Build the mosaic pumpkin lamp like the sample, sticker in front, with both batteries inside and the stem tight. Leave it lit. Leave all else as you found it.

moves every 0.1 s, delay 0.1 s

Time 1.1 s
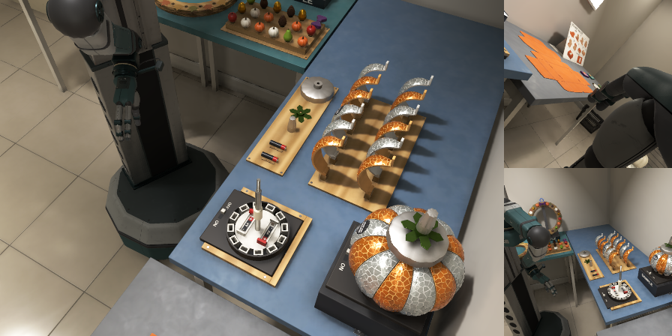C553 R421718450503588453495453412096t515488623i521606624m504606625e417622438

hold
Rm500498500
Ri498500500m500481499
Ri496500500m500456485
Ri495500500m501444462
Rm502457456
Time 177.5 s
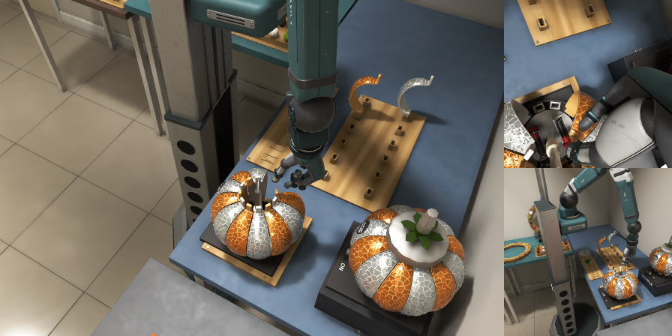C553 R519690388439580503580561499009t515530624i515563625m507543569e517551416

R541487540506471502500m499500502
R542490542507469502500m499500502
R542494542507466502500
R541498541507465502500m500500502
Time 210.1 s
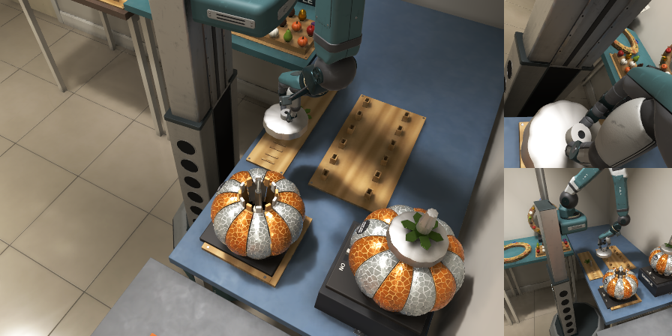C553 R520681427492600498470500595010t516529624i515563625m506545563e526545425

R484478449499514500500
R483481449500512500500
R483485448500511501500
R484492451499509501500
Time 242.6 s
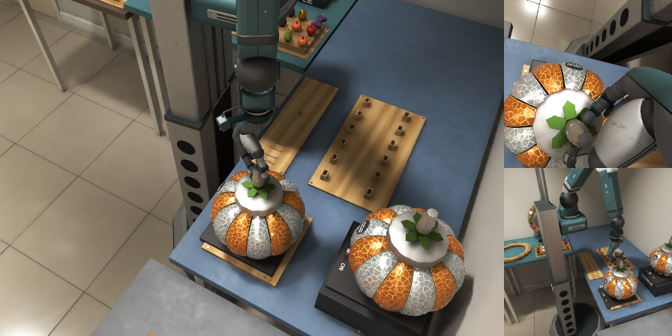C553 R504680385534580450455560566022t514522624i515573625m506544565e502539426

R497500495500445500500m500500506
R498500494500444500500m500499505
R499500493500444500500m500499504
R500500494500445500500
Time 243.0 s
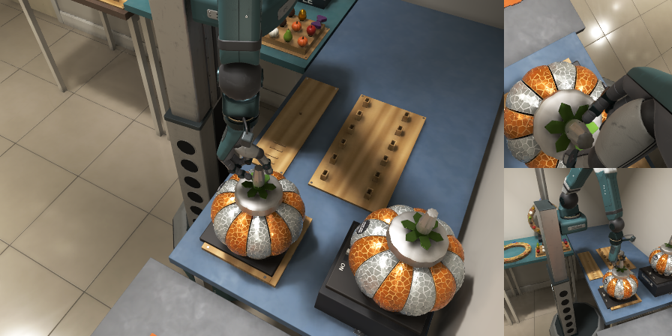C553 R503680384560580492421560511023t514521624i515573625m506544572e498540425

R502500494500445500500t501499500
R503500494500444500500
R504500495500444500500
R505500497500445500500m500500501
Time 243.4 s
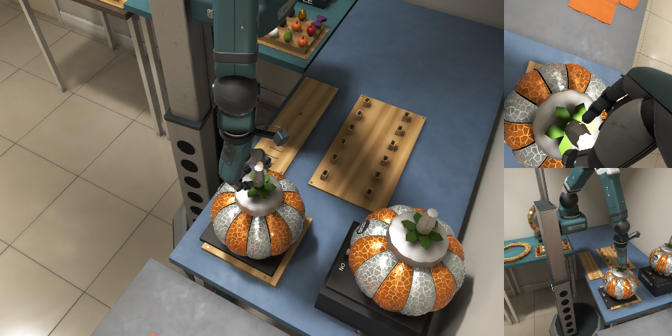C553 R503680383546580540439560448023t515520624i515573625m506543574e497543422

R506500498500445500500
R506500498500445500500
R507500499500445500500
R507500501500444500500
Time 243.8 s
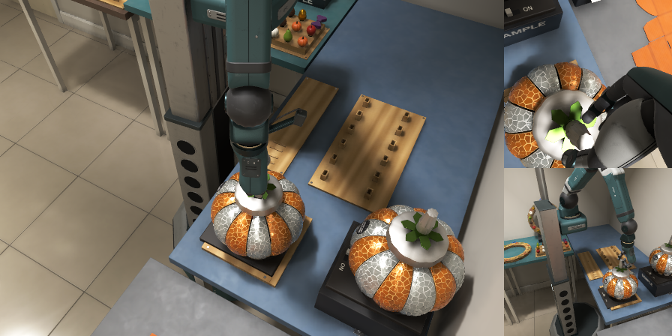C553 R504680383501580561499561420023t515520624i515573625m506543574e500545419

R506500503500445500500
R505500504500445500500
R504500505500445500500
R503500506500445500500
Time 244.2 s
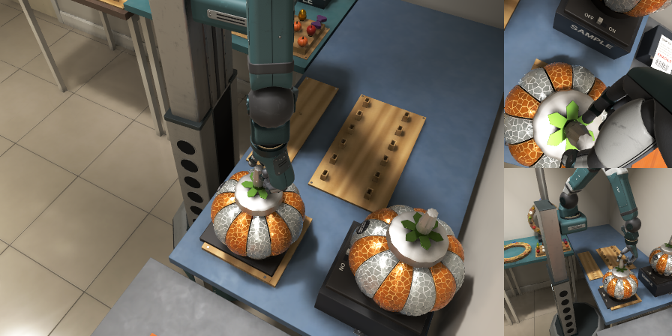C553 R505680383456580541559560446023t515520624i515573625m506543574e505545419

R502500506500444500500
R501499506500445500500
R500499507500445500500
R498500507500444500500
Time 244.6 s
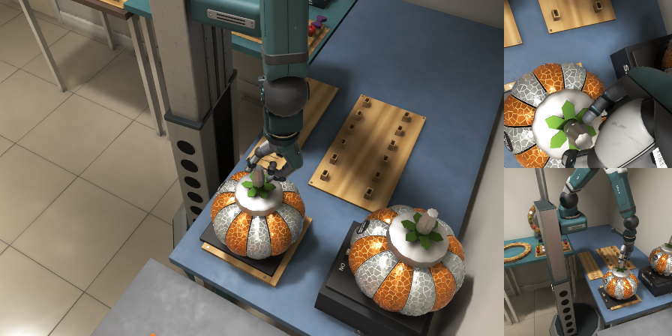C553 R505680384440580493579560509023t515520624i515573625m506543574e509543422

R497500506500445500500
R496500504500445500500
R494500504500445500500
R494500503501451500500t500504500i500496500
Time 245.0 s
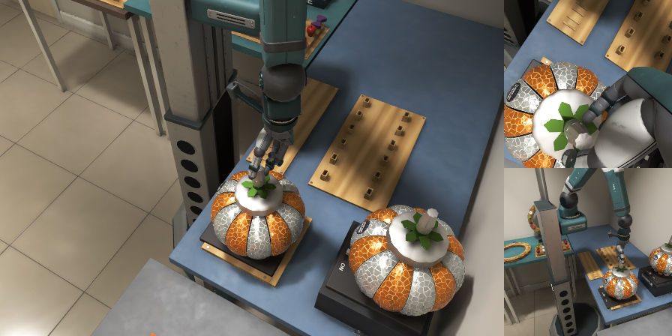C553 R505680385465580451546560565023t515520624i515573625m506543574e509540424

R496500501500462500500
R498500500500475500500i500496500
R499500500500488500500t500503500i500496500
R500500500500495500500t500503500i500496500
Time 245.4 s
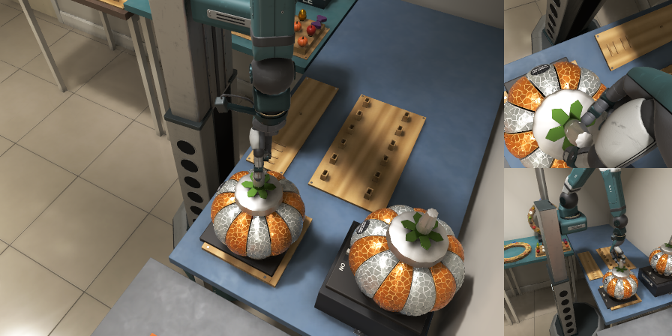C553 R504680385493580440509560579018t515524624i515570625m506543574e506539426

R500500500i499500500
Rt500501500i500497499m500500499
Rt500505499i501493498m500500498
Rt500509498i501489497m500500497
Rm500500497
Rt500509498i501491498m500500497
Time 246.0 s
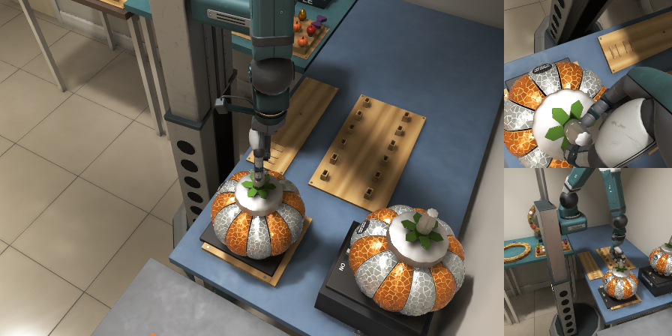C553 R504680385495580440507560580015t516526624i515567625m507543572e506539426

R501500500500506500500m500500497
R502500500500517500500m500500497
R504500499500531500500m500500497
R505500498500545500500
